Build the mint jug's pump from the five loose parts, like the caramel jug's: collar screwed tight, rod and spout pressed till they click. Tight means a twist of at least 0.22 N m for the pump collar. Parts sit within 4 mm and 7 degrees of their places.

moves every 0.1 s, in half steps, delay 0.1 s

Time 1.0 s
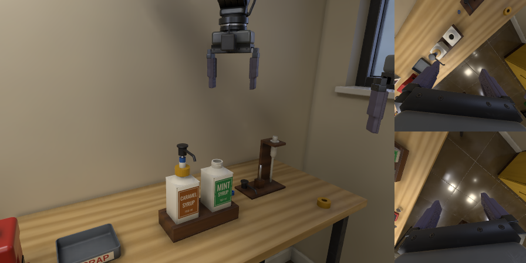C516 R592527356500600501597500477094e594405299 L522514410503600501592497460094e458409428

hold
B501500502
B503499508
B506497516
B508496524
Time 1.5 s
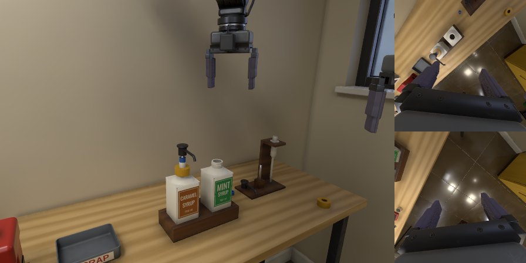C516 R592527357500600501598500479094e595406300 L521514410503600501592497461094e457409428

B511495531
B514494538
B517493545
B519492551
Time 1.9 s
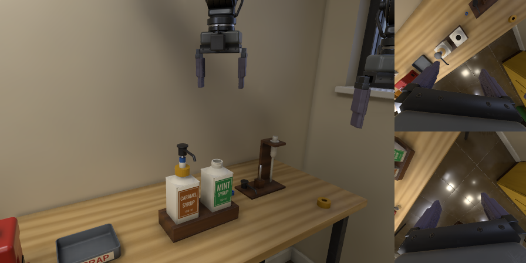C516 R590527368500600501599500489094e598406310 L514514413503600502596497471094e450409424

B521491557
B523491563
B525490567
B527490571
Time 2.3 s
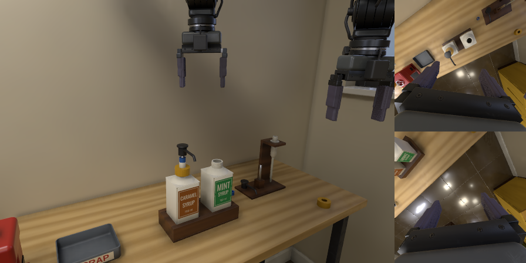C516 R585527385500600500600500507094e603406329 L501514415503600502599497489094e437409415

B528489575
B529489578
B530489580
B530489580
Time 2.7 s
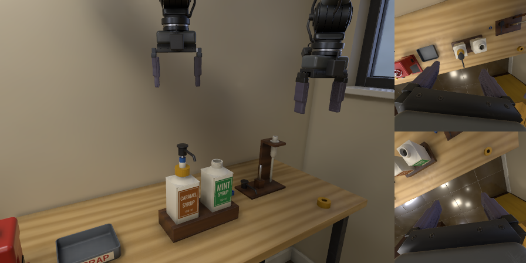C516 R573527406500600500595500530094e604406355 L485514416502600503599497513094e422409401

B530489581
B530489582
B530488580
B529488578
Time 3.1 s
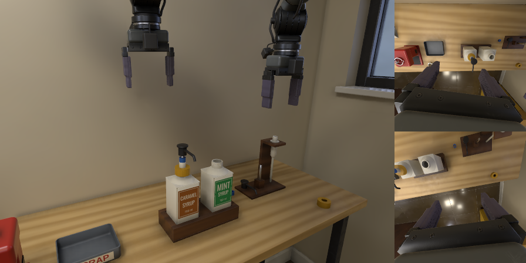C516 R555527424500600500585500553094e598406382 L468514412502600503593497537094e411409381

B528489575
B527490572
B525491569
B523491564
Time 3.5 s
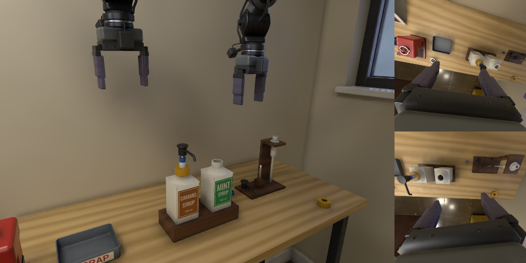C516 R536527436500600500570500571094e587406406 L453514404501600504582497557094e405409361

B522491558
B520492553
B517493547
B514494540
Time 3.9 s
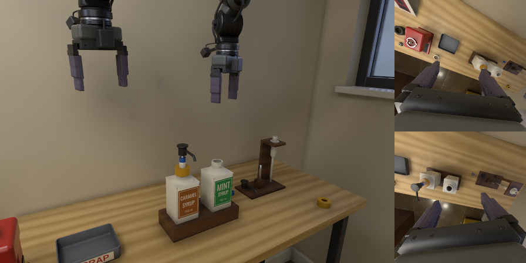C516 R519527443500600500557500582094e574406422 L444514397500600504570497571094e403409345

B512495532
B509496525
B507497518
B504498510
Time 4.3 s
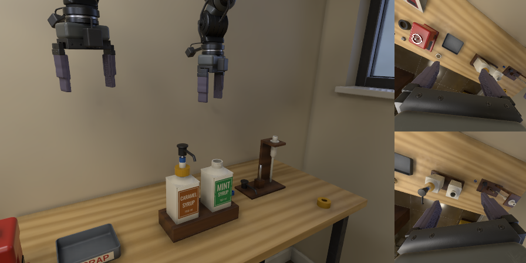C516 R510527445499600500549500587094e566406430 L439514392500600504563497577094e404409336

hold
hold
hold
hold
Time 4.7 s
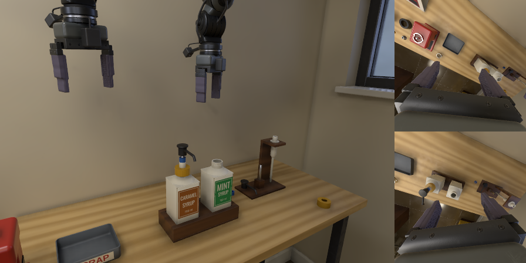C516 R509527445499600500548500588094e564405432 L439514391500600504563497578094e404409334

E495501
E478503
E449506
E416510
E386514
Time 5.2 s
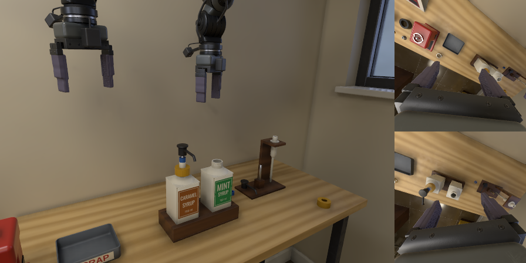C516 R509527445499600500548500588094e564405432 L439514391500600504563497578094e404409334

E366516
E357518
E361517
E376515
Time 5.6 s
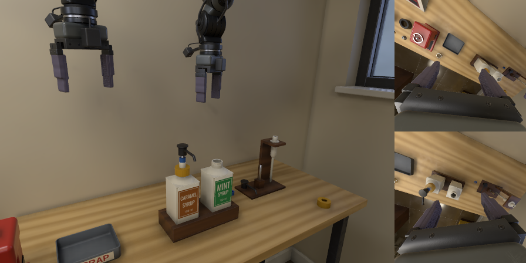C516 R509527445499600500548500588094e564405432 L439514391500600504563497578094e404409334

E401512
E435508
hold
hold
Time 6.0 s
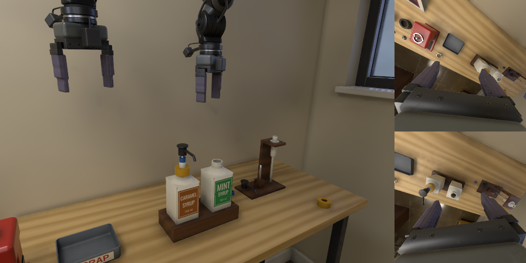C516 R509527445499600500548500588094e564405432 L439514391500600504563497578094e404409334

hold
hold
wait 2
R502500502500500500475
R514506507504506504500e521508515
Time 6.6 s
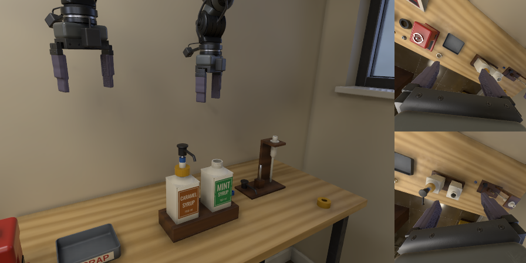C516 R509527445499600500548500588094e564405432 L439514391500600504563497578094e404409334

R529512516509512507460e542514527
R544518523513516509460e563526538
R554522530517520511471e581534543
R565524536519522513500e589540540
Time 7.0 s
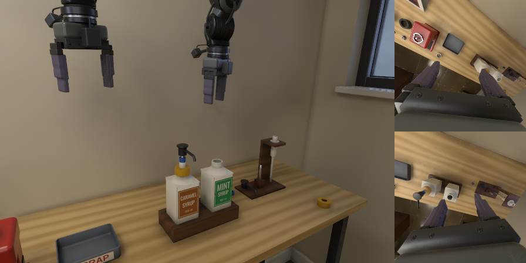C516 R515530448495600506555498584058e573409437 L439514391500600504563497578094e404409334

R567526538519524515500e599544536
R567526538519526515500e602554529
R569526538519526515500e598554520
R571526539521524515500e603558511
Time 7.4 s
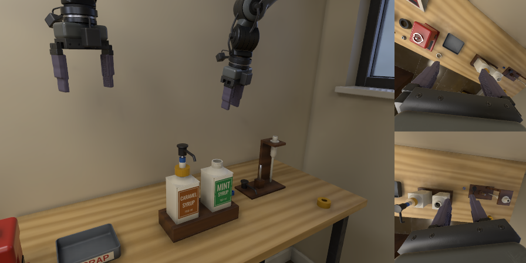C516 R529535456487597522570493571044e594419445 L439514391500600504563497578094e404409334

R569526540521524515500e603564505
R569526540521526515500e602566493
R571526539521526515500e593554486
R571524539521524515500e583540480
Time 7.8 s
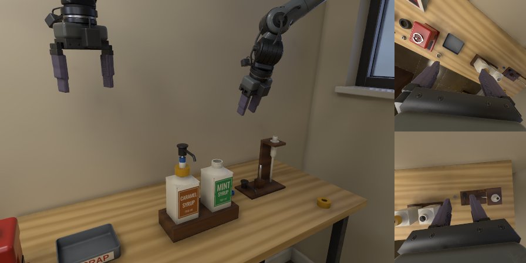C516 R545541465483590540583491555044e617432446 L439514391500600504563497578094e404410334

R569524540521524515500e580542475
R571524537519526515500e580544469
R571524537519526515500e578546463
R567522536519522515500e568542461
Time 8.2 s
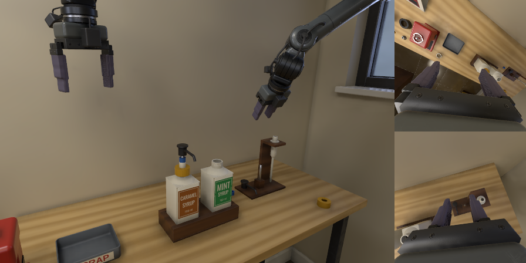C516 R561546474483581556593494537044e635442440 L439514391500600504563497578094e404409334

R560520530519520513500e552530468
R548514525515516509500e536526474
R533510520511512507500e527524478
R519504511
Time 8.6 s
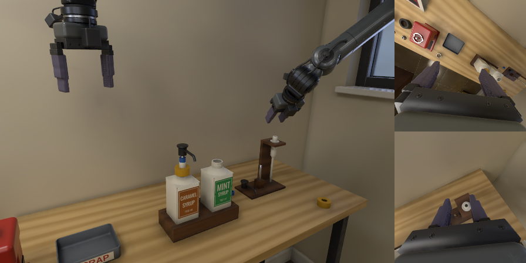C516 R574551481486572568598498521044e647449433 L439514391500600504563497578094e404409334

R504500504502502502500
hold
hold
hold
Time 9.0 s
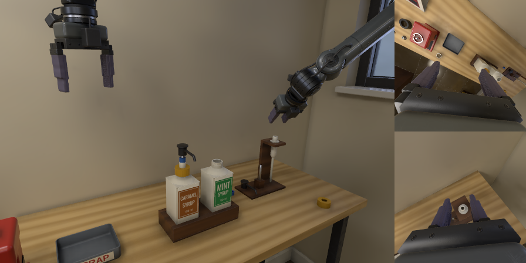C516 R577551482487570571598500518044e649451432 L439514391500600504563497578094e404409334

hold
R500516502
R498532504
R496544504e484530499
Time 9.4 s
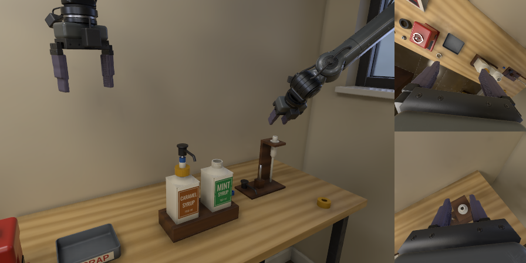C516 R577554482487570571598500518044e648452432 L439514391500600504563497578094e404409334

R498548506e487540493
R500550502
R500542502
R498532502
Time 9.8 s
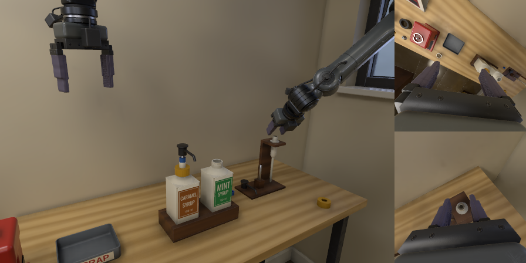C516 R576564483487570571598500518044e644459431 L439514391500600504563498578094e404409334

R500526500
R502514500
hold
R500500500
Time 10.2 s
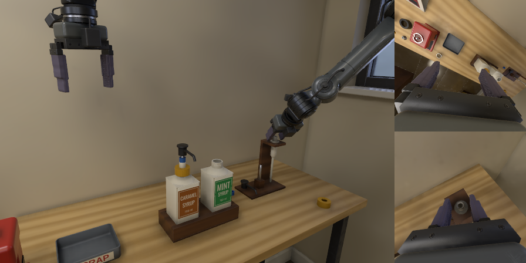C516 R576569484487569571598500518044e642462431 L439514391500600504563497578094e404409334

R500500500500500500460
R500500500500500500460
R500500500500500500460
hold
R500500500500500500472
hold
